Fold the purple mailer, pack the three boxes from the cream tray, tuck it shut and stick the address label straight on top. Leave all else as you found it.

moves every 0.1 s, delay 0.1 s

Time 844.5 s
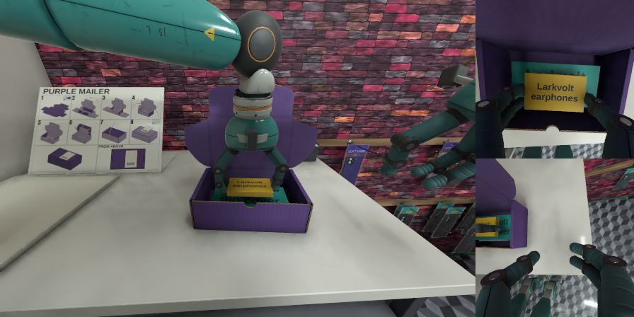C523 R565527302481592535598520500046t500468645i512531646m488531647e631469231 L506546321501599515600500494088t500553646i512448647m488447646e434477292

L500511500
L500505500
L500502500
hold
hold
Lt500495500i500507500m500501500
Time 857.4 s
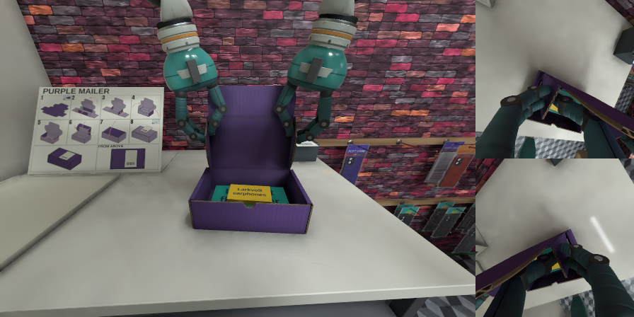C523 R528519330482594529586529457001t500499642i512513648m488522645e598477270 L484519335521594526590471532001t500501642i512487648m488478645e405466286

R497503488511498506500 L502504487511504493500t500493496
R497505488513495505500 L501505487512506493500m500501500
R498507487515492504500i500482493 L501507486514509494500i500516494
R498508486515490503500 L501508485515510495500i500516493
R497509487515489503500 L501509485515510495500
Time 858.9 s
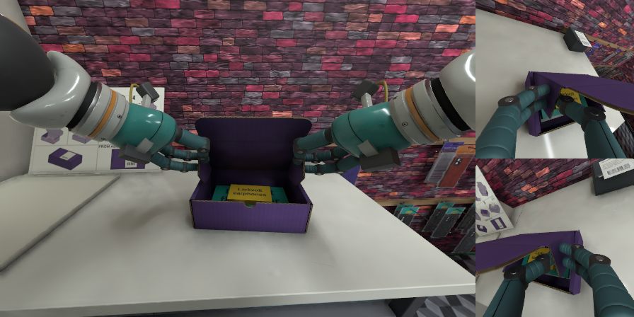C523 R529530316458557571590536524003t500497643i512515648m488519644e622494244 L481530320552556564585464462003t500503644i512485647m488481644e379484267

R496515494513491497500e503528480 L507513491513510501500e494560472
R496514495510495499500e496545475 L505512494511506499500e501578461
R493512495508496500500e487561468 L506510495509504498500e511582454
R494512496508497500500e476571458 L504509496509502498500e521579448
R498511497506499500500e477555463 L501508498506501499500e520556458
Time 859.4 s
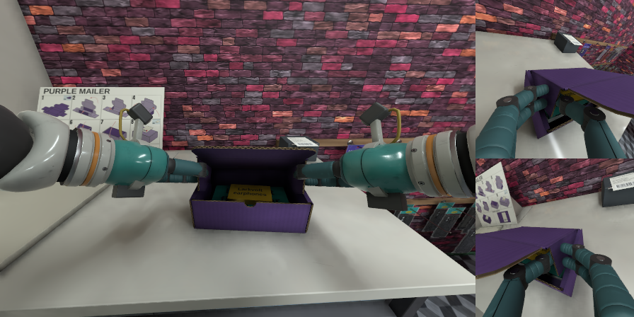C523 R529535313456545578590526536004t500496643i512516648m488519644e618519227 L481536317556545570583473451004t500503644i512484647m488481644e381520246

Re487526481 L501505499503501499500e511526479
R498504500i500482494 Le503505495
Li500518495
Ri500483495 Li500517495
R498503500t500505498i500492498 L502500500t500495498i500508498
Rt500499500i500499500e498503499 L501500501t500500499i500500499e501502500
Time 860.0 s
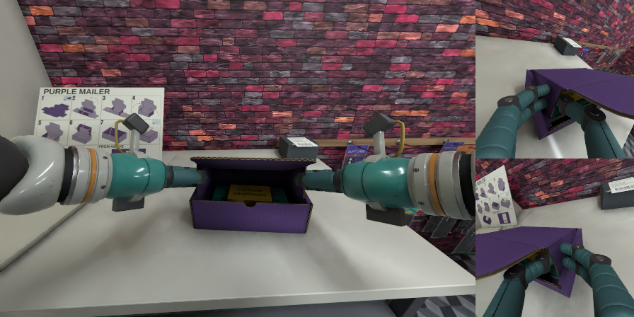C523 R530537312456543579590525536004t500496644i512515647m488519644e614525222 L481538317556543571583474450004t500504644i512485647m488481644e384527240

R499502501t500498500i500502500m500502500e497505498 L501499501t500501500i500498500m500498500e502504499
R500502501498499500500t500497500i500503500m500503500e497505498 L500499501499501500500t500503500i500497500m500497500e503504498
R500501501t500497499i500504500m500505500e498502499 L499499501t500504500i500496500m500495500e502502499
R501500500t500488501i500506500m500508501e501499499 L499499501t500513500i500493500m500492501e500499500
R502500500t500487501i500505499m500506501e502498500 L498500500t500514501i500495500m500494502e498498501
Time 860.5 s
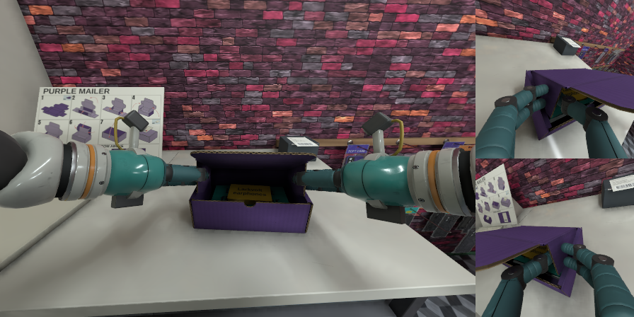C523 R529537312455544578589526537012t500492644i512519647m488523645e613527221 L481537317557543570582473450012t500508644i512481647m488477645e385529239

R502499500t500489501i500502499m500502501e502498500 L498499500499500501500i500499500m500498502e498498501
R501499500499499500500m500498501e502498500 Lm500502501
R501499500t500497501i500499500m500496501e502497501 L499499500t500502500m500505500
R501500500m500495501 Lm500505500
R501500500 Lt500501500
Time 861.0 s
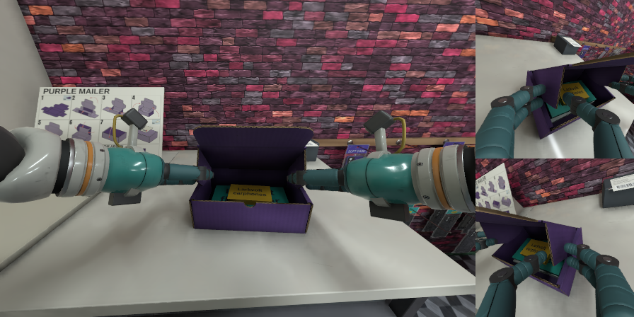C523 R530536312455545577589526537027t500479645i512522647m488524646e614526221 L480537317556544570582473450027t500521645i512479647m488476646e384528239

hold
hold
R501501498499500500500t500501500i500499500m500499500 L499500498499500500500t500502500i500499500m500499500
R505502484496500500500t500503499i500498499m500498499 L494502484496500500500t500510500i500491500m500491500
R511502472492500501500t500508498i500495499m500495499 L487502472492501500500t500518500i500482500m500482500
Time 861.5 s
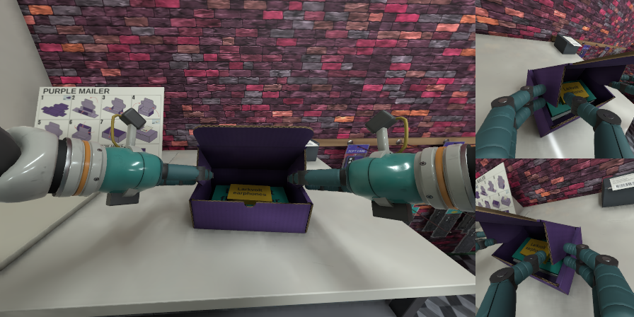C523 R531536310455547576589527537025t500479646i512521646m488521647e615525220 L479537314557546568582472451031t500525645i512477647m488476647e383527237

R522494480484500501500t500502500i500498500m500498500e529461500 L476497483485501501500t500524500i500476500m500476500
R532485497477499501500i500500501m500500501e535435519 L468490501479501501500t500522500i500477500m500477500e467444519
R530476511473499502500i500500501m500500501 L470490523477501502500e476440531
R519472516471500503500 L478497537479502502500e493455536
R509466517470499504500t500499500i500499500 L485499545482504501500e508473538
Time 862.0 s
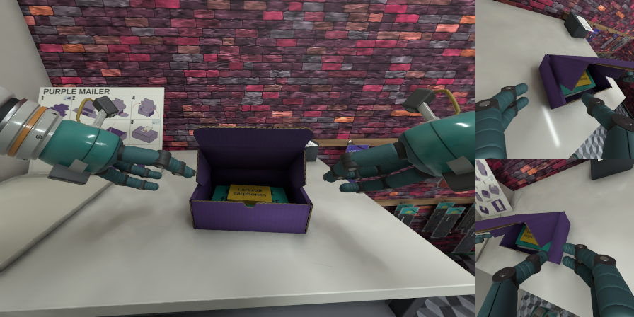C523 R544528307452571552587543523020t500482645i512519647m488519647e628498228 L465535318556567548582459461086t500552645i512449647m488449647e372505247

R503466517469498504500 L489502548483505501500
R498465516470498505500 L497500548484509500500
R493469512470499505500 L505501544485514500500
R487472508471499505500 L514501536488519499500
R478474504470500505500 L523500526491523498500
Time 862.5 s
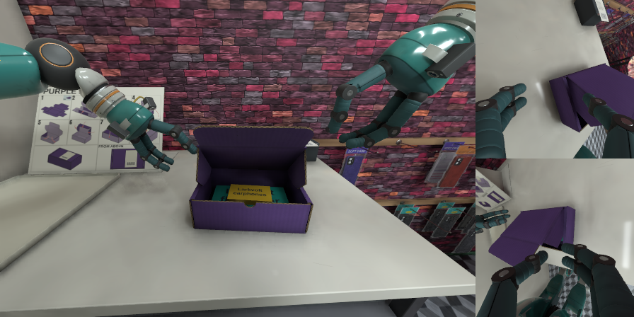C523 R542511313443582506582557497021t500481645i512518647m488518647e617487252 L466535340562577514574448457087t500553645i512448647m488448647e389500270

R471476500470500505500 L533500517494523498500
R465478498471500505500 L541501509496518499500
R458483498475501504500 L547504502497512499500
R452492497485501502500 L548505498
R448499497494500501500 L548505495500501500500
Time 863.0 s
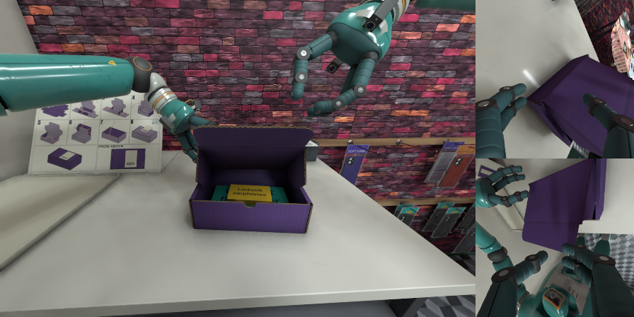C523 R521501312437571470577556469021t500481645i512518647m488518647e597484270 L489536343565575488557441443087t500553645i512448647m488448647e415498285

R446502497 L547505494
R451502498 L543505494
R463503499 L533504496
R476502500 L522502498
R489501500 L510501499
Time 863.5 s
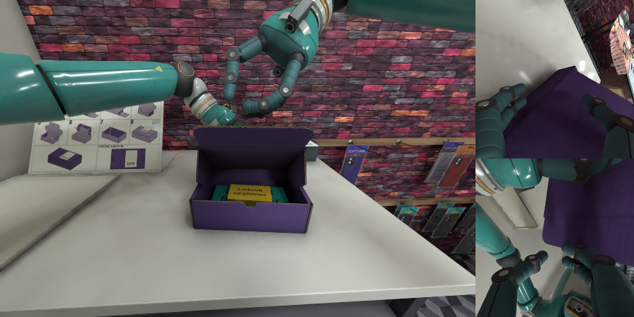C523 R499502312436571469577556469021t500481645i512518647m488518647e583484277 L509538340565575489557442442087t500553645i512448647m488448647e427499287

hold
hold
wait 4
R501499500
hold
hold
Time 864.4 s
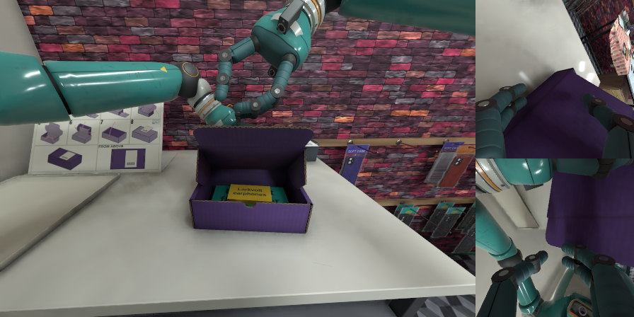C523 R498502312436571469577556469021t500481645i512518647m488518647e583484277 L509538340565575489557442442087t500553645i512448647m488448647e427499287

hold
R499508492
R499517483503500499500
R499526475513501499500
R499530470523500499500
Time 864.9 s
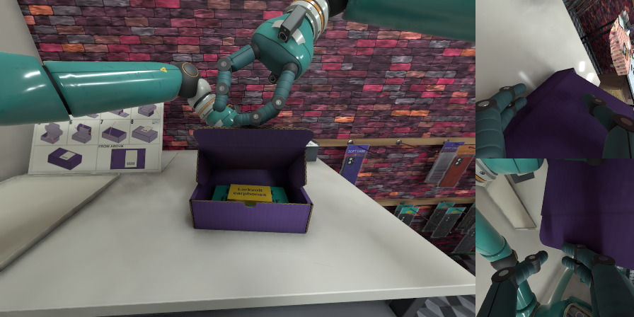C523 R498508306437574476577558473020t500481645i512517646m488518647e589488273 L509538340565575489557442442087t500553645i512448647m488448647e427499287

R499536469528500499500 L502500497497496503500
R499539471529500499500 L502500495495493505500
R499541475529499499500i500503501 L502500497496495504500
R499541479528499500500i500504501
R500538485527499502500 L500500500
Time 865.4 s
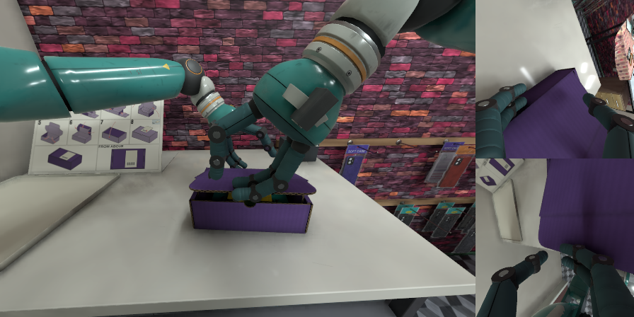C523 R497529293439577517579561506019t500481645i512516646m488518647e603500261 L510539339562578489564442449087t500553645i512448647m488448647e427498287

R500534489526499503500i500504501
R501529493528498504500i500504501
R501524495530497504500i500504501
R501519497526497503500i500504501
R500514500520497503500e502531464
